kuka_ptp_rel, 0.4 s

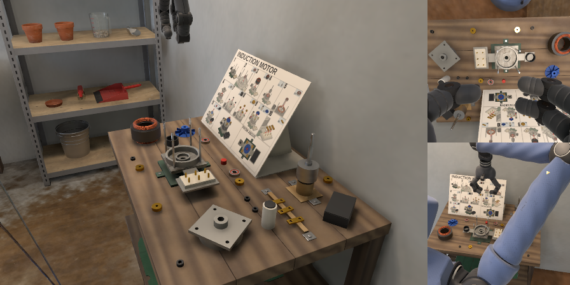R joints 143 26 -119 111 -71 43 80, 655 -92 384, 0 0 -100, 0 100 0, 44, tips 0 -34 159, 15 33 160, -15 33 160. Torso joints 624. Base. Camera 481 -882 542, 28 84 -47, 95 -31 0

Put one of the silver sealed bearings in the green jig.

PTP_REL {A1 -3.24, A2 0.56, A3 0.60, A4 3.64, A5 1.50, A6 -4.02, A7 1.80}
GRIP(43.4)
SET_base({forward -0.1, left -0.3, turn_left 0.03})
